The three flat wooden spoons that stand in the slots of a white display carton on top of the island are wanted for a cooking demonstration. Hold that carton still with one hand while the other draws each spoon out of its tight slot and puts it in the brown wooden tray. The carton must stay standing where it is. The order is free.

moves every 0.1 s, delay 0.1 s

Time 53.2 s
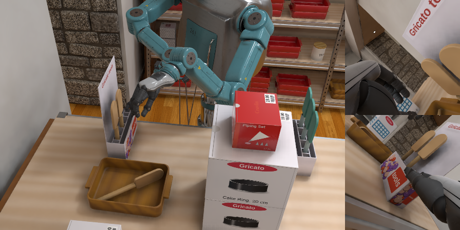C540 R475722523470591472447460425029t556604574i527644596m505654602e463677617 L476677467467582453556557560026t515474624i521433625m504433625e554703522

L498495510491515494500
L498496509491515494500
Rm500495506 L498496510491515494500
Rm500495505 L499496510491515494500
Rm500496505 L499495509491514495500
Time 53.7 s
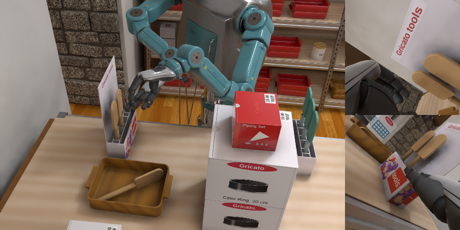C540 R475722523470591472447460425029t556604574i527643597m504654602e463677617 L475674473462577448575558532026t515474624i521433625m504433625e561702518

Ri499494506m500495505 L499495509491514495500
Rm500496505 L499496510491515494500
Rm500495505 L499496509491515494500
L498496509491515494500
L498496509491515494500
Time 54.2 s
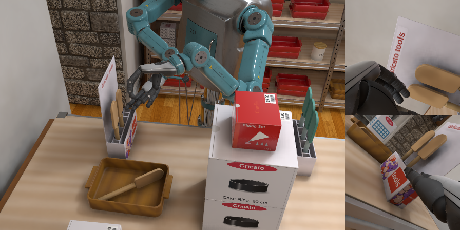C540 R475722523470591472447460425029t556604574i527643597m504654602e463677617 L475671478456572446585552500026t515474624i521433625m504433625e567698514

L499495509491515494500
Rm501494506 L499495510491514494500
L498496510490514495500
L498497509490515495500
L497497509490515495500
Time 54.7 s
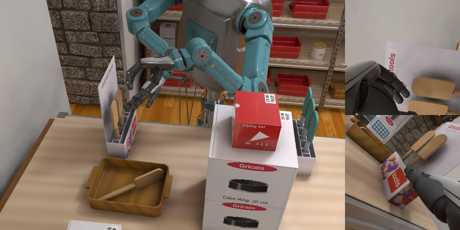C540 R475722523470591472447460425029t556604574i527643597m504653602e463677617 L474669483449567446586539467026t515474624i521433625m504433625e570692511

Ri499495506 L495498511490514495500
L493498511489514496500
L491499512489514497500
Ri499495505 L489500511489513497500
L488501511488513498500
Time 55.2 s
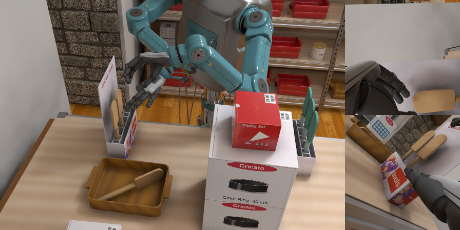C540 R475722523470591472447460425029t556604574i527644597m505653602e463677617 L471667489440561448576523439026t515474624i521433625m504433625e569688510

L488501512488514498500
L489502512488513498500
Rm500494506 L489501511489512499500
L491501508492509499500
L494501505495506499500
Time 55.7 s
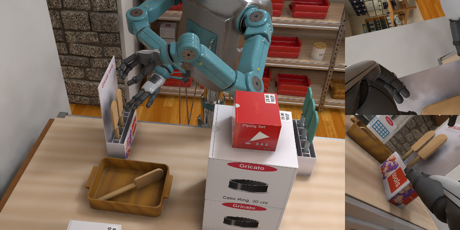C540 R475722523470591472447460425029t556604574i527643597m505653602e463677617 L464667496429552452558505419026t515474624i521433625m504433625e564686510

hold
L499500500499501500500
hold
hold
L496507496
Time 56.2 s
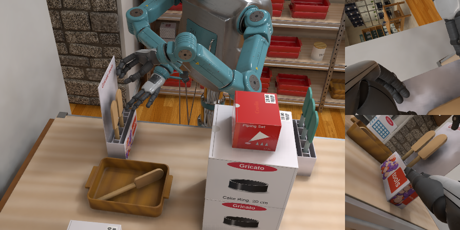C540 R475722523470591472447460425029t556604574i527643597m504653602e463677617 L463667497427550453554500416026t515474624i521433625m504433625e562685510

Ri500495506 L494514492
Rm500494507 L494518489
L496517488
Ri499495505 L498517487
Ri499494506 L498518487
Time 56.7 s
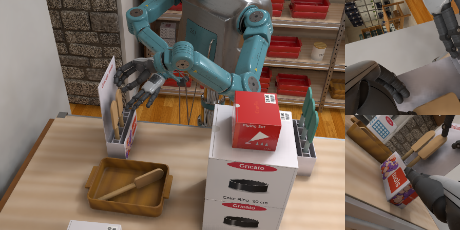C540 R475722523470591472447460425029t556604574i527644597m504653602e463677617 L460674493427550453554500416026t515474624i521433625m504433625e562688511

Ri499495505m500494506 L498518488
L498518488
L498515489
L498512491
Ri500495505 L499508495
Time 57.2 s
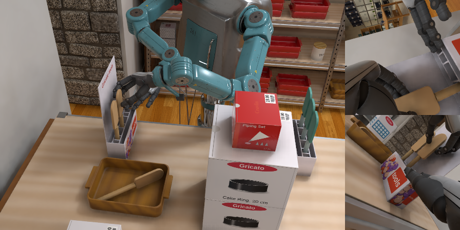C540 R475722523470591472447460425029t556604574i527643597m504653602e463677617 L460683487427550454554500416026t515474624i521433625m504433625e562691512

hold
hold
hold
Ri499495506 Lt500494500i500505500m500505500
hold
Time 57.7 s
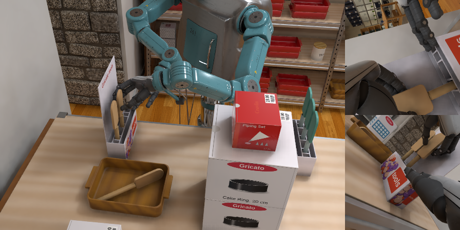C540 R475722523470591472447460425029t556604574i527643597m504653602e463677617 L459685486427550453554500416025t515474624i521433625m504433625e562691512

Li500505500m500505500
Lt500495500i500505500m500505500
Li500505500m500505500
Ri500495505 Lt500496500i500506500m500505500
Lt500495500i500506500m500505500
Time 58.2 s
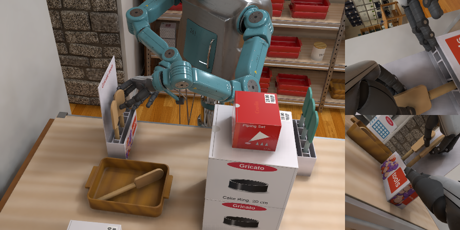C540 R475722523470591472447460425029t556604574i527644597m504653602e463677617 L459685486427550453554500416009t515466625i521441626m504442625e562691512

Lt500495500i500506500m500505500
Lt500500499i500501500m500505500
Lt501491497i499507497m500502498
Lt503475490i498516493m500506496
Lt505462481i498524488m501510494
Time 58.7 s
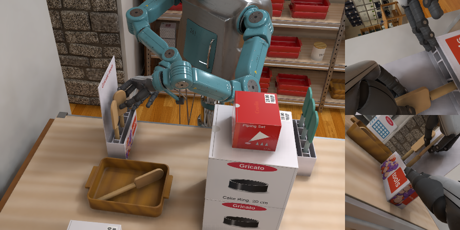C540 R475722523470591472447460425029t556604574i527643597m504653602e463677617 L459685486427550453554500416004t515465625i521446626m504446625e562691512

Lt505460478i499526486m501512493
Li499527485m501513493
Lt505462479
hold
hold
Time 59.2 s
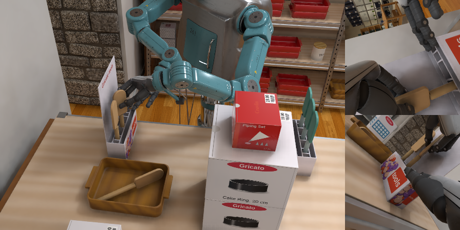C540 R475722523470591472447460425029t556604574i527643597m504653602e463677617 L459685486427550453554500416001t516462624i521446626m506446625e562691512

L500492500
Ri499495505 L500482500
Rm501495506 L499473499
L499468500
Ri499495506 L499464500
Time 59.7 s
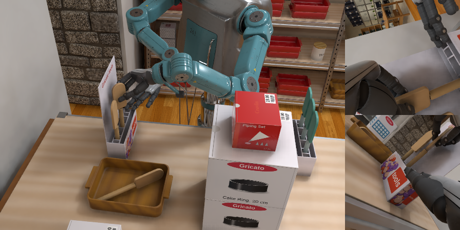C540 R475722523470591472447460425029t556604574i527643597m505654602e463677617 L459676486427550453554500416001t516462624i521446626m506446625e561688511

Rm500495506 L500465500
Rm500495505 L500471499
Rm500496505 L500479499
L500489500
hold
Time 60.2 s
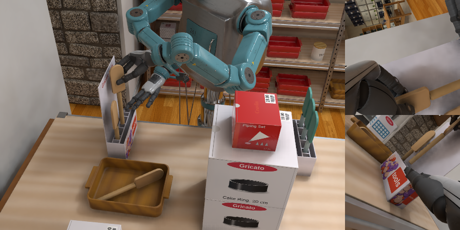C540 R475722523470591472447460425030t556604574i527644597m504654602e463677617 L459661486427550453554500416001t516462624i521446625m506446625e556678510

Rm500495506
Rm500494506 L499500499
Rm500495505
L501499499
Rm500495504 L510495496502498499500
Ri500494505m500494505 L521490493504495498500
